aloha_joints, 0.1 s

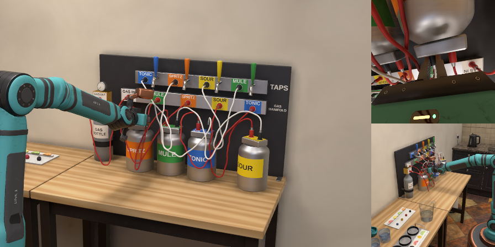R joints 26 3 111 -24 -11 23, 799 -343 1002, 90 -36 -23, 37 93 0, 14. Camera -1216 -551 1493, 97 2 -24, 2 -100 3
[0.456, 0.047, 1.929, -0.419, -0.188, 0.396, 0.13]

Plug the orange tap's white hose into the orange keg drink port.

[0.456, 0.047, 1.929, -0.423, -0.186, 0.400, 0.24]
